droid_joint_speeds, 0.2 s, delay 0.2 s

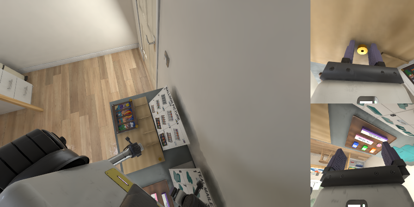R joints -48 -5 0 142 0 -105 1, 74 -210 1077, -20 7 -98, -7 -100 -6, 94. L joints -31 6 -23 93 -8 -63 92, 119 134 843, 0 0 -100, 91 -41 0, 38. Torso joints 673. Base. Camera 207 31 1796, 30 20 -93, 56 -83 0

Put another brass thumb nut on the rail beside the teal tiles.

[0.00, 0.00, 0.00, 0.00, 0.00, 0.00, 0.00, 0.00, 0.00, 0.00, 0.00, 0.00, 0.00, 0.00, 0.00, 1.00, 0.000, 0.000, 0.000, 0.00]
